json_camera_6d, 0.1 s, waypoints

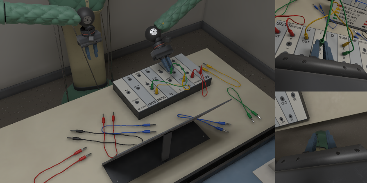R -227 -180 1487, 7 79 61, -85 37 -37, 29. L 172 -120 1563, 43 90 -8, -85 37 -38, 12. Camera 1938, 0 -72 -70
{"right": {"position": [-0.227, -0.180, 1.487], "rotation": [0.519, 0.496, -0.697, -0.852, 0.366, -0.374], "gripper": 0.029}, "left": {"position": [0.172, -0.120, 1.563], "rotation": [0.316, -0.231, -0.920, -0.845, 0.372, -0.384], "gripper": 0.012}}

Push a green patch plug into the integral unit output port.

{"right": {"position": [-0.228, -0.180, 1.487], "rotation": [0.518, 0.495, -0.697, -0.852, 0.366, -0.374], "gripper": 0.029}, "left": {"position": [0.171, -0.111, 1.571], "rotation": [0.314, -0.224, -0.923, -0.847, 0.372, -0.379], "gripper": 0.000}}
